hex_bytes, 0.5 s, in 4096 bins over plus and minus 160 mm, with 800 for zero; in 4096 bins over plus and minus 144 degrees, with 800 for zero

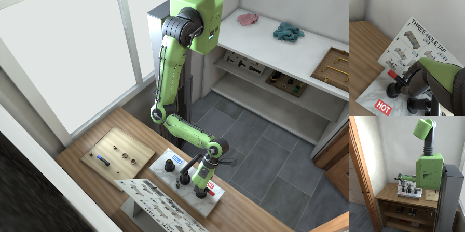R 89 986 381, 0 99 11, -62 8 -78, 12, tips 17 33 125, 25 60 127, 6 60 126, -10 44 56. Camera 1160, -3 79 62, 100 3 0

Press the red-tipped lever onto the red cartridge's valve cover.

7FE7FA809800800800ACE7F378C8037ED88A7EF8018877F48007D585A
